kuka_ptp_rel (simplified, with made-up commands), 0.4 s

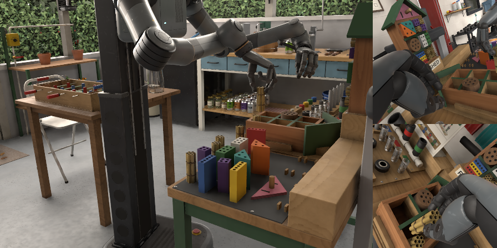R joints 36 44 -69 127 13 -78 70, 460 -13 191, 1 0 -100, 96 27 1, 22, tips 17 27 124, 25 65 125, 6 65 125, -13 41 62. L joints 18 33 0 89 93 -78 -44, 570 204 210, -7 -53 -85, -52 74 -42, 10, tips 17 -34 123, 25 -60 124, 6 -60 125, -14 -60 121. Torso joints 785. Base. Camera 702 -1224 441, -38 88 -29, 92 39 -3

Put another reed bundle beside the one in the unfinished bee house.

R: PTP_REL {A1 -0.46, A2 -0.50, A3 -0.23, A4 -0.89, A5 -0.59, A6 0.11, A7 0.56}
R: GRIP(7.3)
L: GRIP(9.5)
